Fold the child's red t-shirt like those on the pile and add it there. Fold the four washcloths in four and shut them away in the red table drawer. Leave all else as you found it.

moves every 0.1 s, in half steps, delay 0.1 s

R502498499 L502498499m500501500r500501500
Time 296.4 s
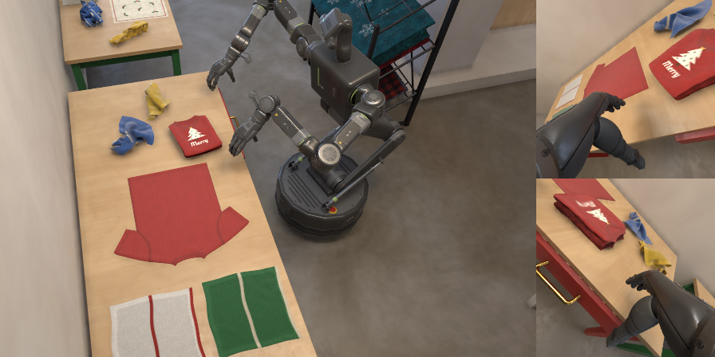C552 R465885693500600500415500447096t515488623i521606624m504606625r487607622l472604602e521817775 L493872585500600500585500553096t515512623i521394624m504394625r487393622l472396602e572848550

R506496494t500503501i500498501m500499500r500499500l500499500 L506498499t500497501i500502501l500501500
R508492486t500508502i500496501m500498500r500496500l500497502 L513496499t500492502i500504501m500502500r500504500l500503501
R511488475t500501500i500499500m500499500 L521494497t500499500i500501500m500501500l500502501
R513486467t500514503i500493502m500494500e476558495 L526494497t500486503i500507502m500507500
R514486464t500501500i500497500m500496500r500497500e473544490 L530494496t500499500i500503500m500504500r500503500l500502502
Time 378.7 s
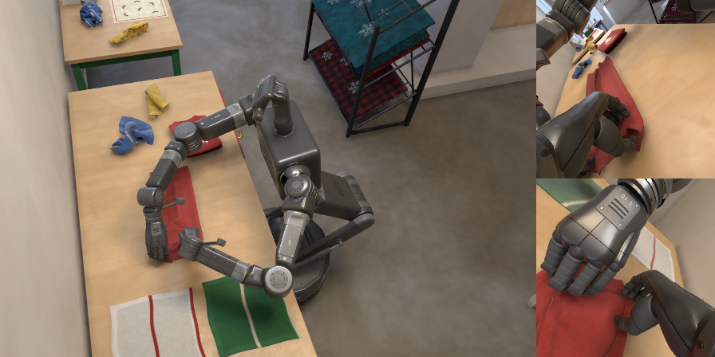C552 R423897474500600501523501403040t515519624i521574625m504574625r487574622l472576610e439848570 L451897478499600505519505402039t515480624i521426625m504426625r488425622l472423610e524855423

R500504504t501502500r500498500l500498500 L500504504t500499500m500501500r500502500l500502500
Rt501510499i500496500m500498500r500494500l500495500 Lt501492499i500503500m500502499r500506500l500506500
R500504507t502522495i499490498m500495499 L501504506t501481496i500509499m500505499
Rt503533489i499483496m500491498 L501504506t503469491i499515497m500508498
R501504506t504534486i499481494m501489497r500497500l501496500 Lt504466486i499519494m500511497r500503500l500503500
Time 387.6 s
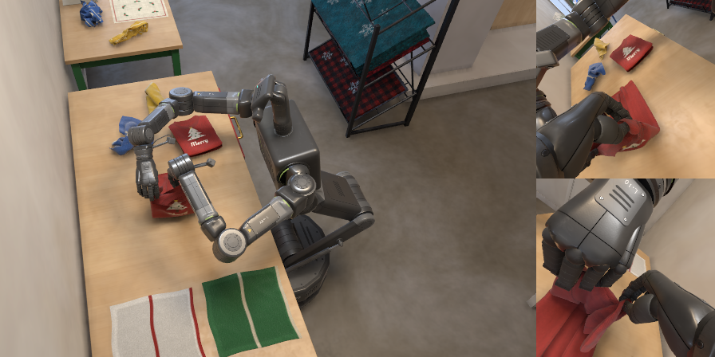C552 R413863512504598483523483404000t511550620i521557626m502560627r487551622l472553610e430840613 L441860519505599486530485406000t516450620i522440626m504446625r487449622l472447609e485834444

hold
hold
Li496523490
hold
hold
Lr500501500l500501500
Lm500510495
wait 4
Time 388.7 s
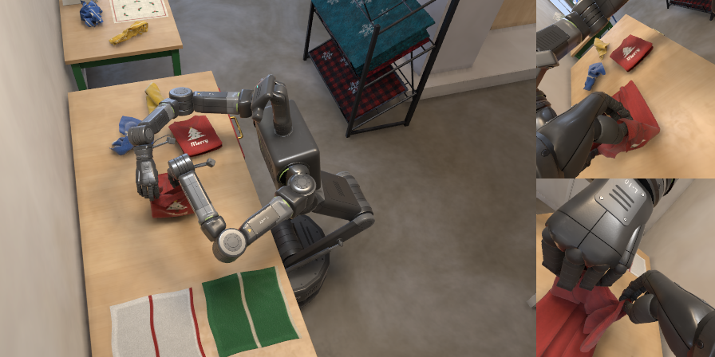C552 R413863512504598483523483404000t511550620i521557626m502560627r487551622l472553610e430840613 L441860520505599486530485406000t516449620i523441626m503446625r487450622l472448609e485834444

R502498503e499494503
R502500511497498499500 L500500512497500499500
R501504522 L498504524495500499500
R502510536495500499500 L493508539492498498500e473486532
R503514545492500498500 L491512547492498498500e468484540
R503516549489500497500 L489516553490498499500
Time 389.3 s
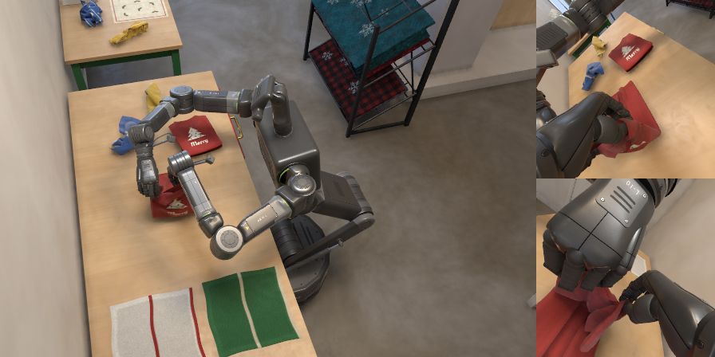C552 R413865516505598482523481405000t511550620i521557626m502560627r487551622l472553610e430841617 L441861523506598483530482406000t516449620i523441626m503446625r487450622l472448609e482833447

R500518548491500496500 L491518552489498497500
R498518545492500498500 L492520549489496497500
R496520541492500498500 L492520546491496496500
R494522538492500498500 L493522543492498498500
R493522536492500498500 L492524542492498498500
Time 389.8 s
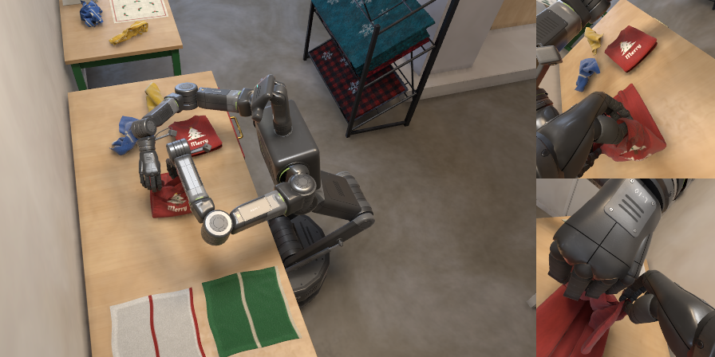C552 R413869527507596474522473406000t511550620i521557626m502560627r487551622l472553610e433848629 L438866535509596474531473409000t516449620i523441626m503446625r487450622l472448609e474831459

R491526536492500498500 L493528539492500498500
R490526534492500498500 L493530539492500498500
R491528533492500498500e516518528 L493532536490500499500
R490528531493500500500 L495532535490500499500
R490528531493500500500 L496532533491500496500
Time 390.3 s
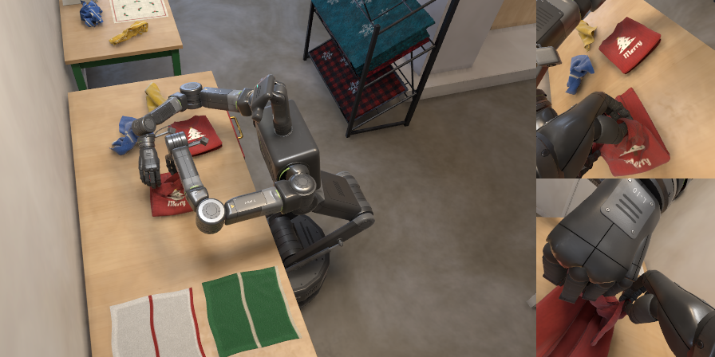C552 R410877536508594466522465409000t510550620i521557625m502560627r487551622l472553610e438854639 L435874546512593466531464412000t516449620i523441626m503446625r487450622l472448609e468832472

R490528527492500498500 L495532531491500496500
R491526524492500498500 L493532527492500498500
R492526521492500498500 L494530525493500500500
R492524521495500499500 L495528524492500498500
R491524519495500499500 L495526524492500498500
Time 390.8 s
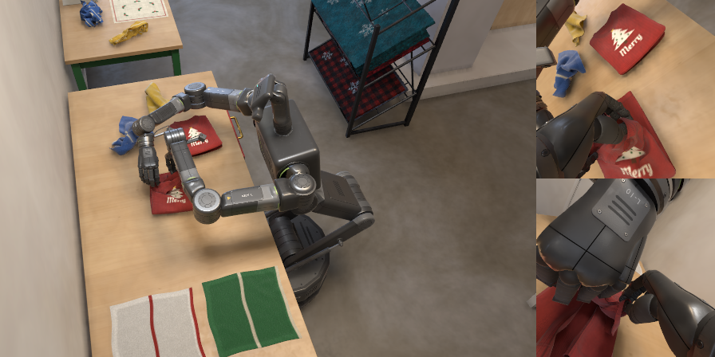C552 R408883542510591460521459411000t510550620i520557625m502560627r487551622l472553610e441859642 L434882552514590460530457415000t516449620i523441626m503446625r487450622l472448609e465834481

R488522519493500500500 L494526522492500498500
R488522516492500498500 L494526517492500498500
R490518511 L496522514
R494512506497500499500 L499514510497500499500
R497504502t509525485 L500506504497500499500
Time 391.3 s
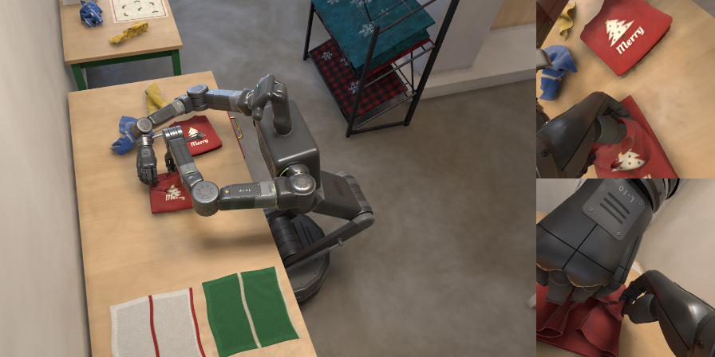C552 R404889547511589455520454414000t510550620i520557625m502560627r487551622l472553610e444864644 L432889558517587454529451418000t516449620i523441626m503446625r487450622l472448609e463837490

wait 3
R503498498
hold
L502498496
hold
hold
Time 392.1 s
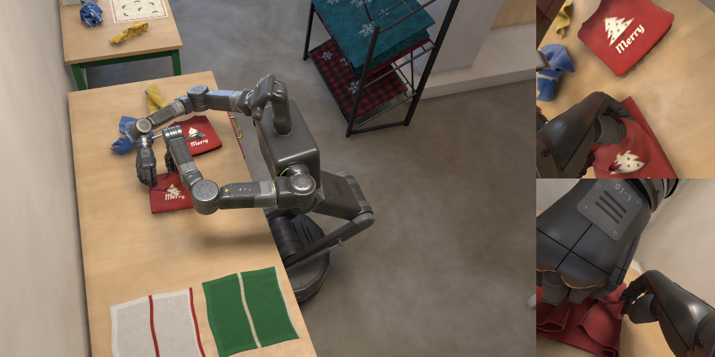C552 R404890547511588455521453414000t510550620i520557625m502560627r487551622l472553610e444864643 L432889558517586453529450418000t516449620i523441626m503446625r487450622l472448609e463837491

hold
hold
hold
hold
R502498499
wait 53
R501498502503500501500t509524486 L503496501503500501500t504477486e499494498
R500496504505500501500t507515493i500484494m502488494r500502500l500502500 L500496504506500503500t502486492i497518493m501506497r500498500l500498500
R500496507511500503500t505497501i500494498m502494496r500506500l500505500 L500496507509500504500t500504501i498507497m501500499r500493500l500495500
R500494507514500504500t504487505i500500499m502497498r500507500l501506500 L498496508512500505500t499514504i498502499m501497500r500492500l500493500
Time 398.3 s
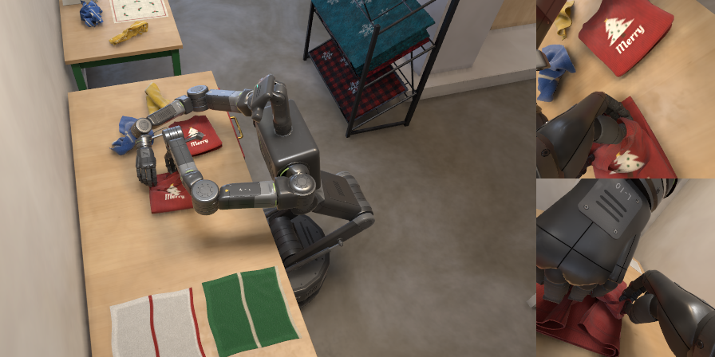C552 R404890548510590457521456413000t511550620i522557626m502560627r487552622l473554610e443863644 L431889559516588455529452417000t516449620i523441626m503446625r487449622l472447609e463836490

R501494506516500504500t504481505i498505500m502501498r500508500l500507500e490474499 L500496507515500505500t499520505i498497499m501492501r500490500l500492500
R500494504516500504500t505485503i499503500m501499498r500504500 L500494507515500505500i499500499m500496500r500496500
R499494503516500504500t502487501i499508500m500506499r500507500l499508500 L500494504515500505500t500513501i500493500m500493500r500493500l500493500
R501494502516500504500t500498500i500501500m500501500r500502500l500503500 L501494502515500505500t500502500i500498500m500499500r500498500l500497500
R503490501519500505500t499496500i500506500m500506501r500507500l500507500 L502492499515500505500t500504499i500493500m500494500r500493500l500492500
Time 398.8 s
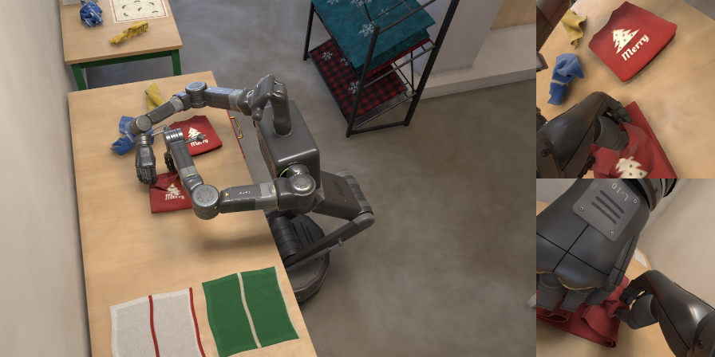C552 R403890550508594468522467408015t516530625i521561625m504560625r487561622l472562610e442858644 L431889561513593464531462413015t515469625i521440625m504439625r487439622l472438609e464838486

R503488498522500506500t499500499i501502500m500503500r500503500l500503500 L501488497517500506500t500501500i500498500m500498500r500498500l500496500
R503476494526500505500t500495499i500506500m500507500r500506500l500507500 L501476495521500508500t500506500i500493500m500493500r500493500l500492500
R503466494530500508500t500499500i500501500m500502500r500501500l500501500 L502466492524500509500t500502500i500498500m500498500r500498500l500498500
R504460491530500508500t500496500i500504500m500504500r500504500l500504500 L503460489520500507500t500505500i500495500m500495500r500495500l500495500
R506462490525498506500 L504462486516502504500
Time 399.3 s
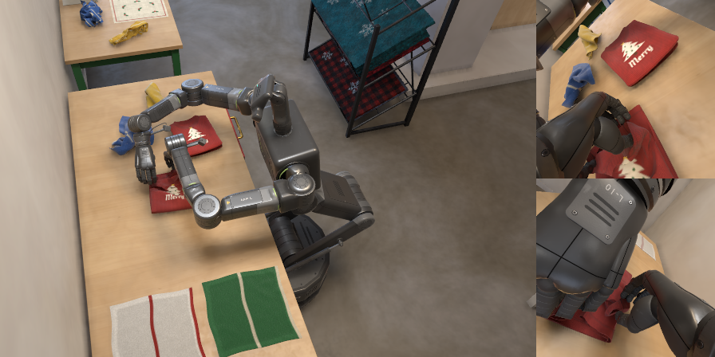C552 R403885550502599490523490403027t515526624i521567625m504568625r487568622l472570610e437849638 L430884561506598481533480408028t515474624i521432625m504432625r487431622l472429609e466841476

R508464479519498505500 L503466477
R510466466516496504500 L506470466503502501500
R515470450514496504500e479468448 L508472454500504500500
R518472443514496504500 L511474447
R515476447511498503500 L512480449500502500500e518490459
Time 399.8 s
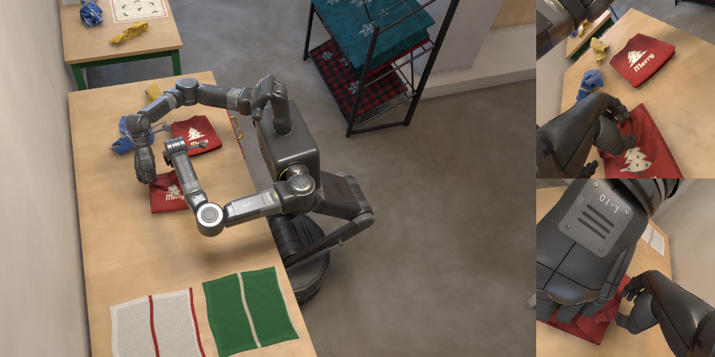C552 R404878544499600504525505403031t515524624i521570625m504570625r487570622l472572610e433843630 L431877555504599487531486406034t515478624i521429625m504429625r487428622l472426609e469840470

R514482457508498502500 L511484459500502500500
R509490476 L506490478
L502496492
hold
hold
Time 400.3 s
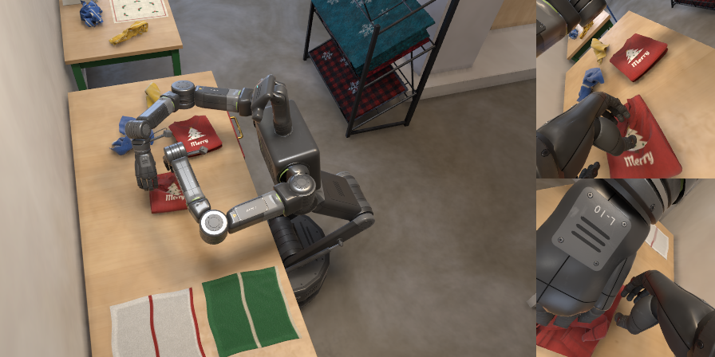C552 R407875536498599510527511404031t515524624i521570625m504570625r487571622l472572610e431839622 L432874547504599487530486406034t515478624i521429625m504429625r487428622l472426609e472839463

hold
hold
hold
R502498496
hold
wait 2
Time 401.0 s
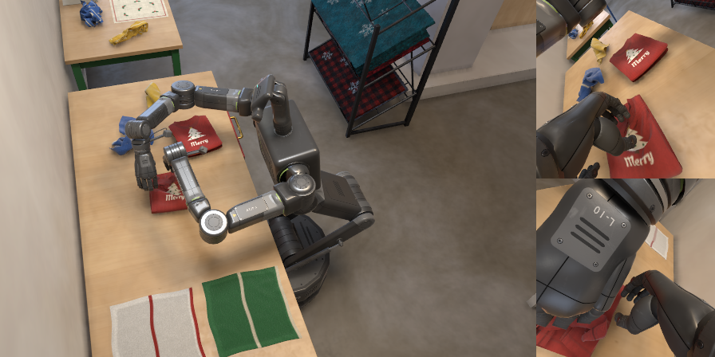C552 R407875536498599510527510404031t515524624i521570625m504570625r487571622l472572610e431839621 L432874547505599487530486406034t515478624i521429625m504429625r487428622l472426609e472839463

L506496487500494500500
L511494475501486502500
L517490458501478502500
L520490447501472502500
L520488440501468502500
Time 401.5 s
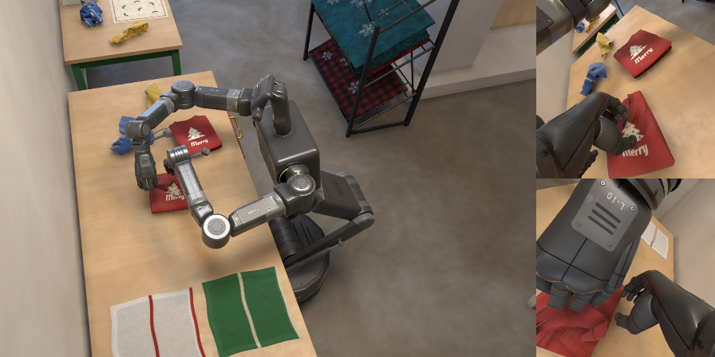C552 R407875536498599510527510404031t515524624i521570625m504570625r487571622l472572610e431839621 L435873540505599488542487410034t515478624i521429625m504429625r487428622l472426609e476838456

L522490439501466502500
L523488440503466501500
L523490440503468501500e544490449
L522490443501468502500
L522490443501468502500
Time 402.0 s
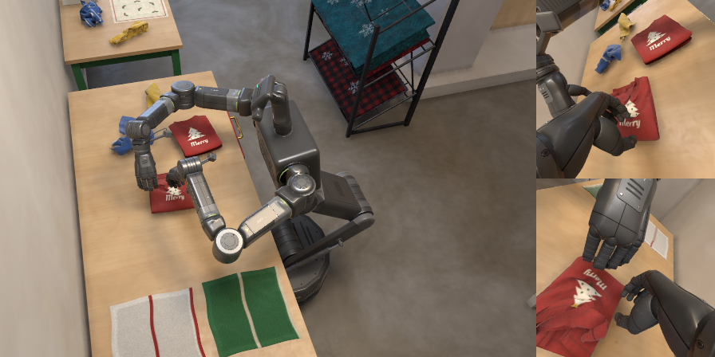C552 R407875536498599510527510404031t515524624i521570625m504570625r487571622l472572610e431839621 L439871525507599492566489425034t515478624i521429625m504429625r487428622l472426609e486836442

L521490441501468502500
L521488441501468502500
L521488441500468500500
L522488443502468499500
L518490452503472501500
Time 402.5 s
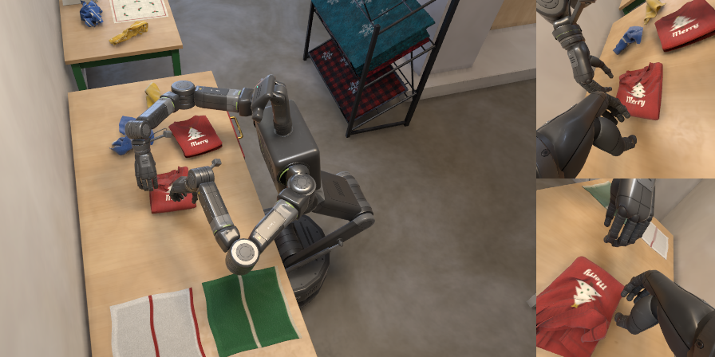C552 R407875536498599510527510404031t515524624i521570625m504570625r487571622l472572610e431839621 L444869511508600495584491446034t515478624i521429625m504429625r487428622l472426609e498835433

L515492466501480502500
L508496482
hold
hold
hold
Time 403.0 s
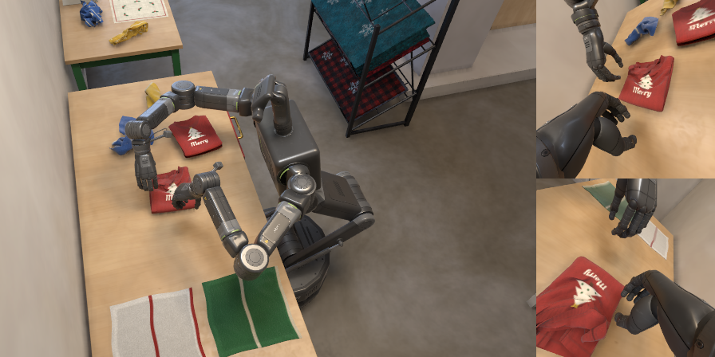C552 R407875536498599510527510404031t515524624i521570625m504570625r487571622l472572610e431839621 L446868506508600496588492454034t515478624i521429625m504429625r487428622l472426609e502835430

hold
hold
hold
L502498503500498500500
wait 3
R507498505504498502500t500498500i500502500m500502500r500502500l500502500
R515498505506498503500t500497500i500503500m500503500r500503500l500503500
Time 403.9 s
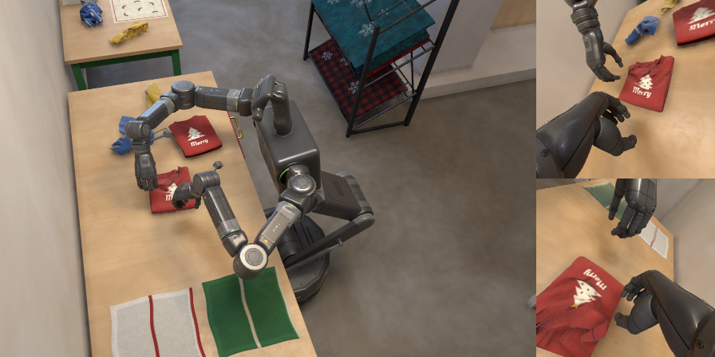C552 R407875536498599510527511404031t515524624i521570625m504570625r487571622l472572610e431839621 L446868506508600496589491454034t515478624i521429625m504429625r487428622l472426609e502835430

R521500508512496505500t500495500i500504500m500505500r500505500l500505500
R527502510515494505500t500497500m500503500r500502500l500503500
R528504512517494506500t500495500i500505500m500505500r501505500l500505499
R526506513517494506500t500498500i500503500m500502500r501502500l500502499
R523508512516494504500t500494500i500506500m500506500r500506500l500506500
